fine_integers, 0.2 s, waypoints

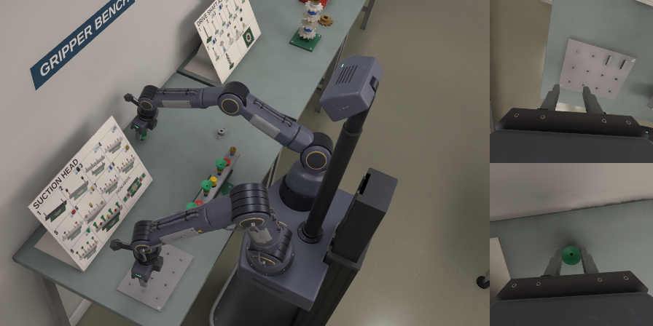R 712 -111 31, 20 -1 -98, -4 -100 0, 35. L 347 428 134, 0 0 -100, 17 -98 0, 45. Base. Camera -67 1016 1571, 19 -60 -77, -90 -43 12
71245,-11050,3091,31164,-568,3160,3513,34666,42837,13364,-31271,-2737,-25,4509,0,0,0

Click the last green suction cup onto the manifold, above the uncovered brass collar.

70672,-11114,4145,31170,-569,3164,2514,34671,42829,13366,-31265,-2736,-24,4509,8,-1,0
